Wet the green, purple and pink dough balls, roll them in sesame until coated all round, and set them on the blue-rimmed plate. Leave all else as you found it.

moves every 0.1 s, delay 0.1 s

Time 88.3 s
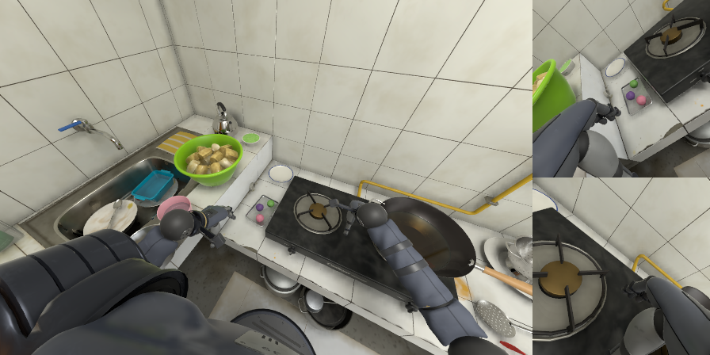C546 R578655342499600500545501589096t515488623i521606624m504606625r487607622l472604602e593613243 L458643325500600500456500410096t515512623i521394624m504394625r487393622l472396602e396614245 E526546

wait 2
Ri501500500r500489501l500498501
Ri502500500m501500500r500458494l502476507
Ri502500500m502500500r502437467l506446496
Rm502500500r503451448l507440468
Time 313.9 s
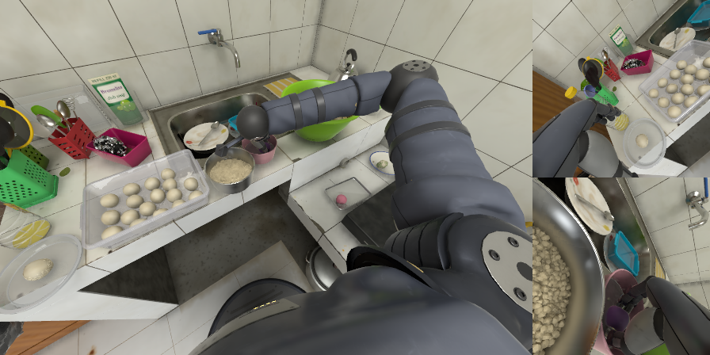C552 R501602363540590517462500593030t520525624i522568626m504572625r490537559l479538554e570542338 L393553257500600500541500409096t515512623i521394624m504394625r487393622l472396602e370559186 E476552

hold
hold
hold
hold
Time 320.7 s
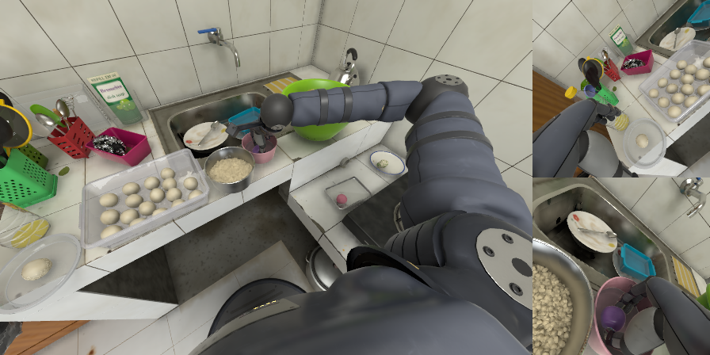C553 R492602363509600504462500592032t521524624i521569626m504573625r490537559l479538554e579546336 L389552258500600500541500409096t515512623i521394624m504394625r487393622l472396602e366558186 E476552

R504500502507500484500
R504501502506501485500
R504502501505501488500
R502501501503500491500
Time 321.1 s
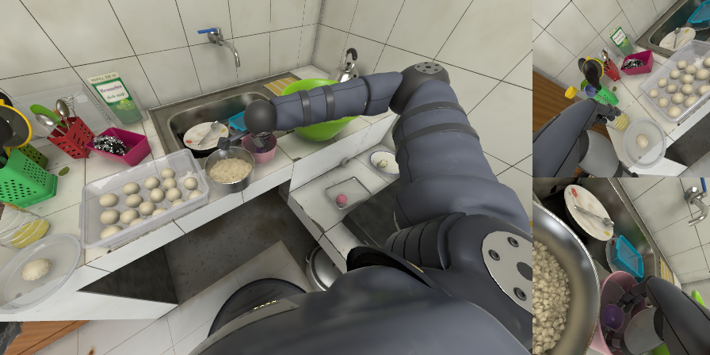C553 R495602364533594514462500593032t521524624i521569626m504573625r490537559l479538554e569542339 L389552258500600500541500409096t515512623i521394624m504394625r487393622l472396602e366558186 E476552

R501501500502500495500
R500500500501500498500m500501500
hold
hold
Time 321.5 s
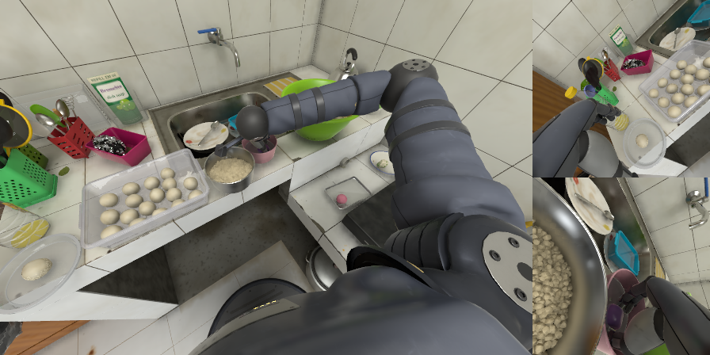C553 R496602364541590517462500593032t521524624i521569626m504573625r490537559l479538554e565541340 L389552258500600500541500409096t515512623i521394624m504394625r487393622l472396602e366558186 E476552

hold
Rm500501501
hold
Rm500501501
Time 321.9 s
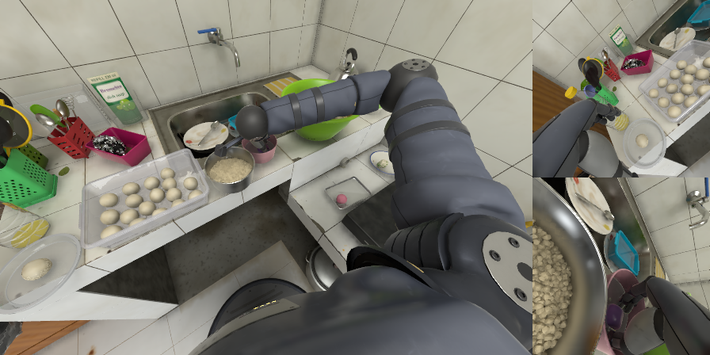C553 R496602364541590517462500593032t521524624i521569626m504574625r490537559l479538554e565541340 L389552258500600500541500409096t515512623i521394624m504394625r487393622l472396602e366558186 E476552

hold
hold
Rm499500500
Rm499500499
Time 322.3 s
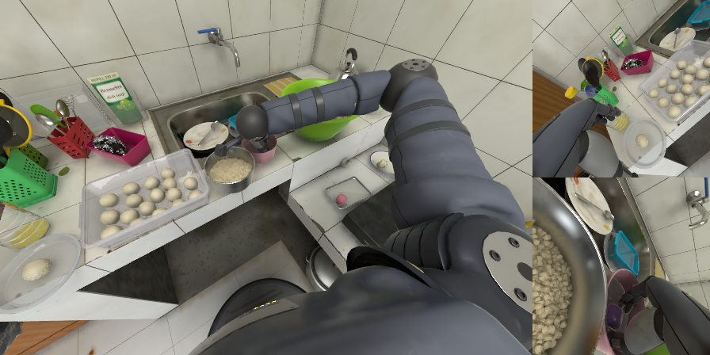C553 R496602364541590517462500593033t521524624i521569626m504574626r490537559l479538554e565541340 L389552258500600500541500409096t515512623i521394624m504394625r487393622l472396602e366558186 E476552

hold
Rm500500499
hold
Rm501500500
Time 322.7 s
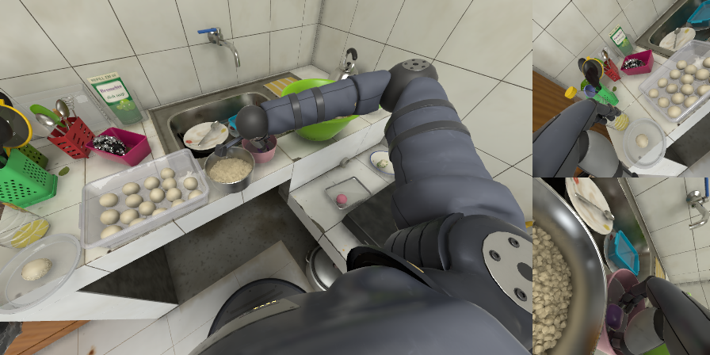C553 R496602364541590517462500593032t521524624i521569626m503574625r490537559l479538554e565541340 L389552258500600500541500409096t515512623i521394624m504394625r487393622l472396602e366558186 E476552

hold
hold
hold
hold
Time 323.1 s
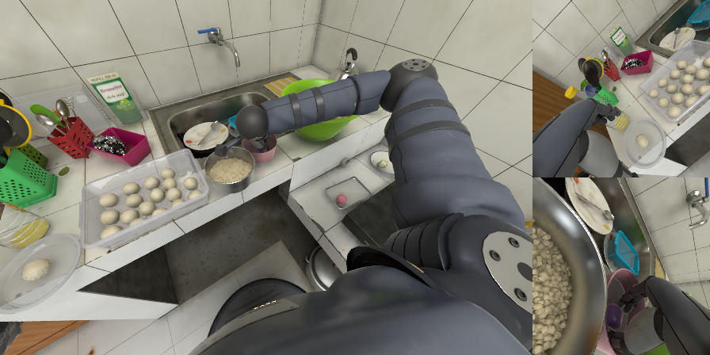C553 R496602364541590517462500593032t521524624i521569626m504574625r490537559l479538554e565541340 L389552258500600500541500409096t515512623i521394624m504394625r487393622l472396602e366558186 E476552

hold
hold
hold
hold
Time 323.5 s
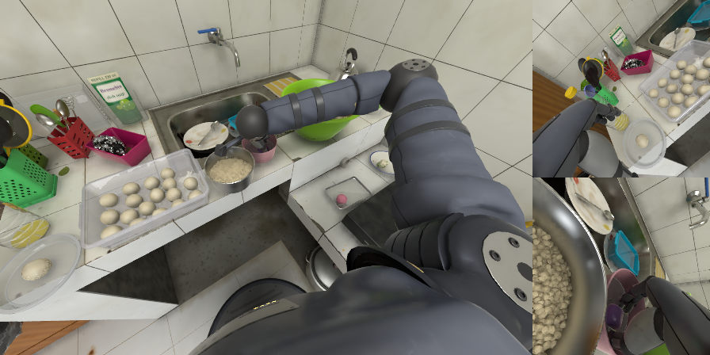C553 R496602364541590517462500593032t521524624i521569626m504574625r490537559l479538554e565541340 L389552258500600500541500409096t515512623i521394624m504394625r487393622l472396602e366558186 E476552

hold
hold
hold
hold
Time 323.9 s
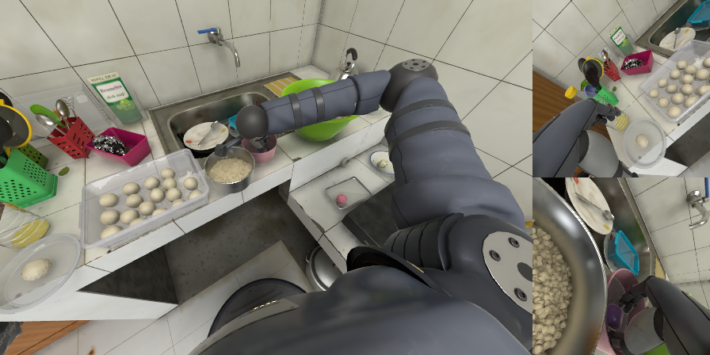C553 R496602364541590517462500593032t521524624i521569626m504574625r490537559l479538554e565541340 L389552258500600500541500409096t515512623i521394624m504394625r487393622l472396602e366558186 E476552

hold
hold
hold
hold
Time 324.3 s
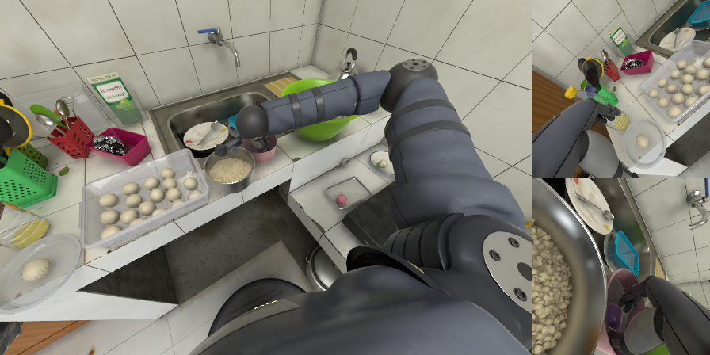C553 R496602364541590517462500593032t521524624i521569626m504574625r490537559l479538554e565541340 L389552258500600500541500409096t515512623i521394624m504394625r487393622l472396602e366558186 E476552

hold
hold
hold
hold
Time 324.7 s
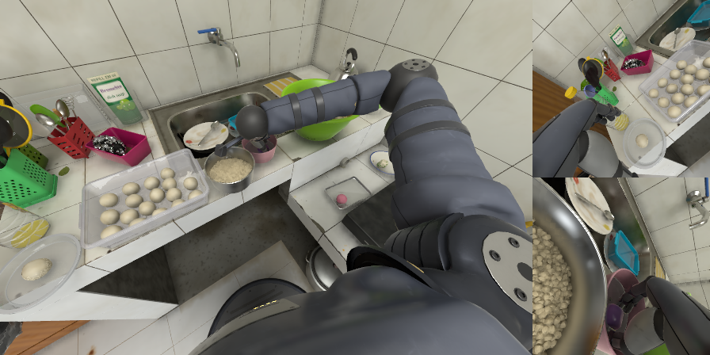C553 R496602364541590517462500593032t521524624i521569626m504574625r490537559l479538554e565541340 L389552258500600500541500409096t515512623i521394624m504394625r487393622l472396602e366558186 E476552

hold
hold
hold
hold
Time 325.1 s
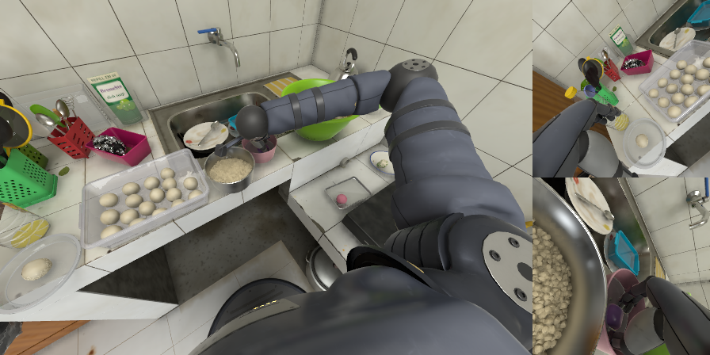C553 R496602364541590517462500593032t521524624i521569626m504574625r490537559l479538554e565541340 L389552258500600500541500409096t515512623i521394624m504394625r487393622l472396602e366558186 E476552

hold
hold
hold
Rt500503500i500497500m500499500
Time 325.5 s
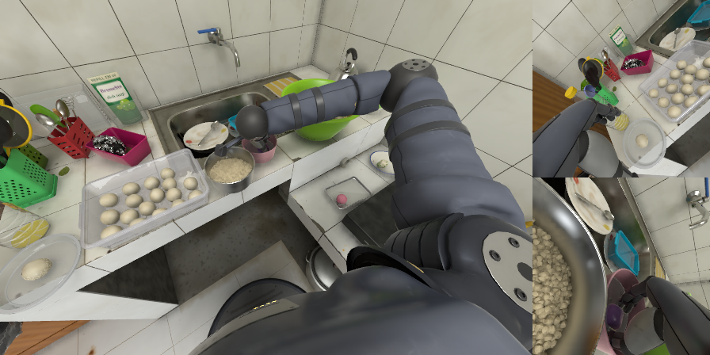C553 R496602364541590517462500593032t521524624i521569626m504574625r490537559l479538554e565541340 L389552258500600500541500409096t515512623i521394624m504394625r487393622l472396602e366558186 E476552

hold
hold
hold
hold
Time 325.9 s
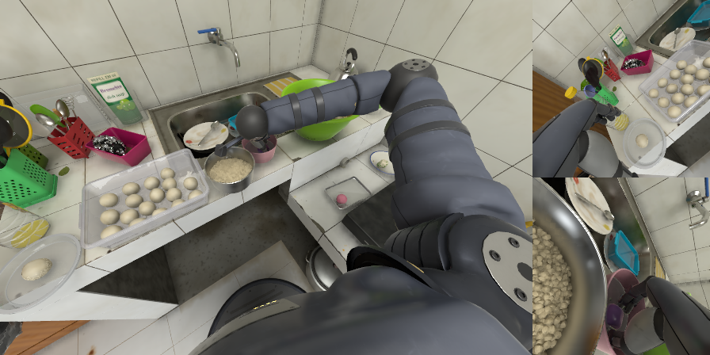C553 R496602364541590517462500593030t521526625i521568626m504573625r490537559l479538554e565541340 L389552258500600500541500409096t515512623i521394624m504394625r487393622l472396602e366558186 E476552

hold
hold
hold
hold
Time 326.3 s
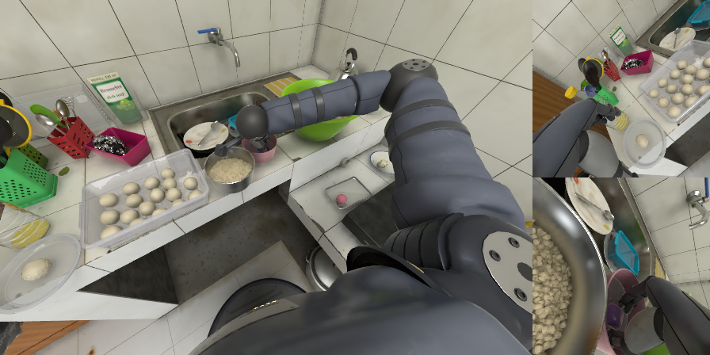C553 R496602364541590517462500593029t521526625i521567626m504573625r490537559l479538554e565541340 L389552258500600500541500409096t515512623i521394624m504394625r487393622l472396602e366558186 E476552

hold
hold
hold
hold
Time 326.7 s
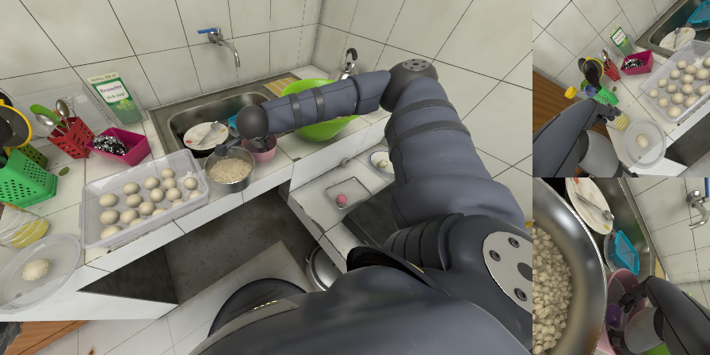C553 R496602364541590517462500593029t521526625i521567626m504573625r490537559l479538554e565541340 L389552258500600500541500409096t515512623i521394624m504394625r487393622l472396602e366558186 E476552

hold
hold
hold
hold
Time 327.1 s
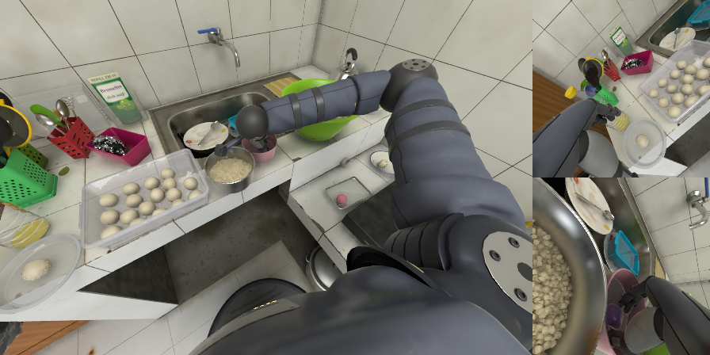C553 R496602364541590517462500593029t521526625i521567626m504573625r490537559l479538554e565541340 L389552258500600500541500409096t515512623i521394624m504394625r487393622l472396602e366558186 E476552

R499498500499500503500
R498496499497500507500
R498494499496500510500
R498493499495500512500
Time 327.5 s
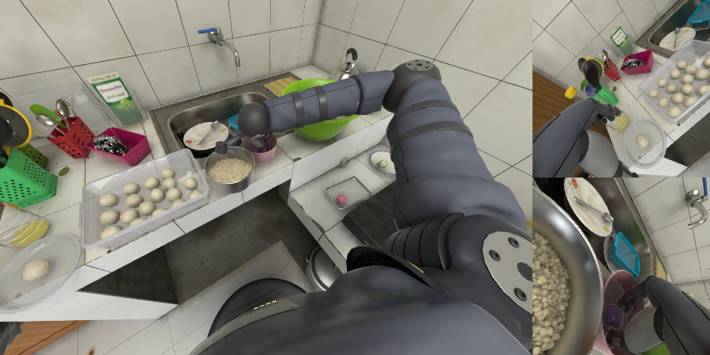C553 R495602364536592515462500593029t521526625i521567626m504573625r490537559l479538554e567542339 L389552258500600500541500409096t515512623i521394624m504394625r487393622l472396602e366558186 E476552

R496492498495500513500
R496491498494500514500
R496491499494500514500e521500493
R497492499494500514500
